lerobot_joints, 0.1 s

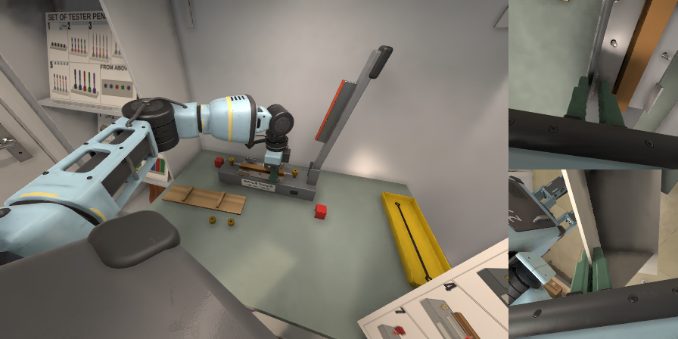R joints 154 65 -110 107 -40 107 -8, 353 -311 281, -41 28 -87, 72 -49 -50, 3. L joints 120 41 -100 83 95 -83 -29, 581 269 83, 1 -1 -100, 94 34 0, 15. Torso joints 425. Base. Head 37 39. Camera 173 51 484, 62 46 -63, 60 -80 0
{"right_j1.pos": 154.2, "right_j2.pos": 65.3, "right_j3.pos": -110.4, "right_j4.pos": 106.8, "right_j5.pos": -40.0, "right_j6.pos": 106.9, "right_j7.pos": -8.0, "right_grip.pos": 2, "left_j1.pos": 120.3, "left_j2.pos": 41.1, "left_j3.pos": -100.0, "left_j4.pos": 82.5, "left_j5.pos": 95.3, "left_j6.pos": -83.4, "left_j7.pos": -29.4, "left_grip.pos": 14, "t1.pos": 424.8, "forward.pos": 0.0, "left.pos": 0.0, "turn_left.pos": 0.0, "pan.pos": 36.7, "tilt.pos": 39.0}

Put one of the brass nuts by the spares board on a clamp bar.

{"right_j1.pos": 154.2, "right_j2.pos": 65.2, "right_j3.pos": -110.4, "right_j4.pos": 106.7, "right_j5.pos": -39.7, "right_j6.pos": 107.0, "right_j7.pos": -8.0, "right_grip.pos": 0, "left_j1.pos": 122.2, "left_j2.pos": 42.8, "left_j3.pos": -99.7, "left_j4.pos": 85.3, "left_j5.pos": 96.1, "left_j6.pos": -85.0, "left_j7.pos": -28.4, "left_grip.pos": 14, "t1.pos": 424.9, "forward.pos": 0.0, "left.pos": 0.0, "turn_left.pos": 0.0, "pan.pos": 36.6, "tilt.pos": 39.0}
